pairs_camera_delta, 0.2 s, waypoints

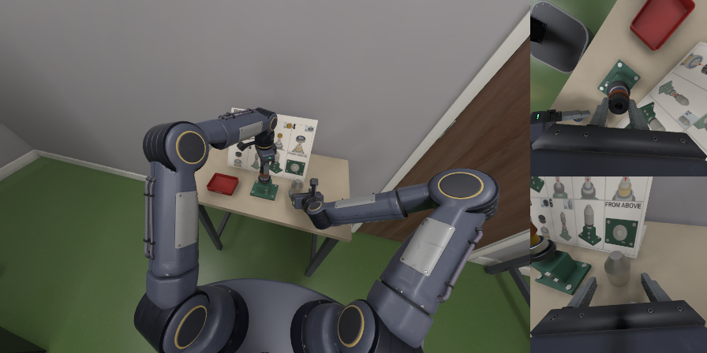R 155 68 777, -9 -25 96, 99 -8 7, 80. L -2 -35 743, 0 66 75, -30 -71 63, 34. Base. Head 7 48. Camera 691, 0 -66 -75

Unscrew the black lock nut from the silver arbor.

R: position x=+0 y=+0 z=+0 rotation rx=+0.1 ry=+0.0 rz=+0.0 | L: position x=+0 y=+1 z=-1 rotation rx=-0.1 ry=-19.0 rz=-21.3 grip=-11 | base forward=+0 left=+0 turn_left=+0.0
